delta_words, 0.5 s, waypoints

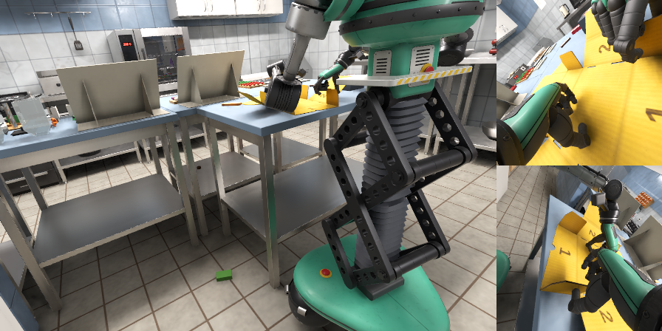R 326 215 1179, -10 99 1, -99 -10 -8, 28, tips 16 17 107, 16 76 108, 6 44 74, -10 40 66, -21 39 60. L 172 254 1233, 6 99 13, -38 15 -91, 28, tips 16 -17 106, 16 -76 107, 6 -44 74, -10 -40 66, -21 -39 60. Base. Camera 1117, -4 40 91, 100 9 0

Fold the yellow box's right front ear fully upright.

R left 28 up 3 near 4 tipaway 1 cw 14 tipleft 13 close 1t501500500i500500500m500500500r500500500l500500500 L down 3 near 1 tipaway 0 open 1t501502500i500500500m500500500r500500500l500500500 B500500500
